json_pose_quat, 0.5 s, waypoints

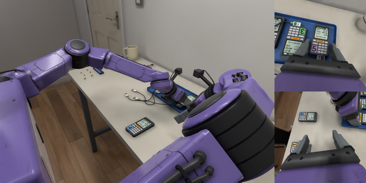R 580 19 884, -21 64 -74, 95 32 0, 80. L 726 164 804, 70 0 -72, 0 -100 0, 69. Camera 154 -362 1299, 45 74 -50, 84 -54 -4
{"right": {"position": [0.580, 0.019, 0.884], "rotation": [0.292, -0.545, -0.757, -0.211], "gripper": 0.080}, "left": {"position": [0.726, 0.164, 0.804], "rotation": [0.001, 0.926, -0.001, 0.377], "gripper": 0.069}}

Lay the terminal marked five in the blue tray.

{"right": {"position": [0.580, 0.018, 0.884]}, "left": {"position": [0.726, 0.164, 0.812], "rotation": [0.001, 0.926, -0.001, 0.378], "gripper": 0.068}}
